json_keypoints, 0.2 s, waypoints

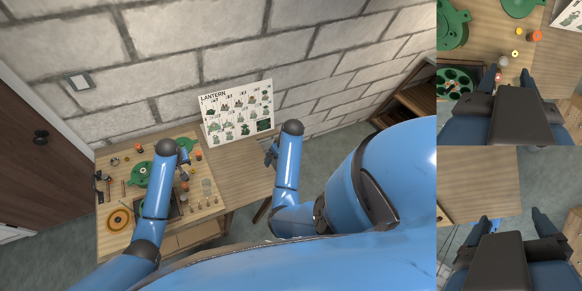R 404 -431 163, 0 0 -100, 0 -100 0, 94. L 533 -24 175, 24 -14 -96, -8 -99 12, 53. Base. Camera 96 -25 925, 52 -20 -83, -36 -93 0
{"right": {"points": [404.2, -431.4, 282.5, 404.4, -374.4, 162.5, 404.2, -488.4, 162.5]}, "left": {"points": [504.6, -7.8, 290.8, 530.1, -60.0, 179.6, 535.9, 12.0, 170.9]}, "base": [0.0, 0.0, 0.000]}

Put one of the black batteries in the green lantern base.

{"right": {"points": [404.6, -432.0, 282.0, 404.7, -374.9, 162.0, 404.6, -488.9, 162.0]}, "left": {"points": [487.3, -2.8, 254.6, 492.0, -45.6, 136.8, 505.8, 25.7, 133.9]}}
